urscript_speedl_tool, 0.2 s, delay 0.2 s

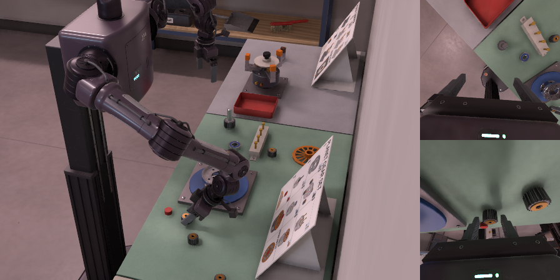R -92 1259 1330, -59 79 19, -30 0 -95, 48. L -29 1038 1898, 0 100 0, 45 0 -89, 110. Base. Camera 1289, -1 58 81, 100 2 0

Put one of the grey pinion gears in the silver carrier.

speedl(in_tool([-0.033, 0.065, -0.094, -0.15, 0.66, -0.30]), a=5) # right
rq_move(125) # right
speedl(in_tool([0.000, 0.000, 0.000, 0.00, 0.00, 0.00]), a=5) # left
rq_move(0) # left
set_base([0.000, 0.000, 0.00])
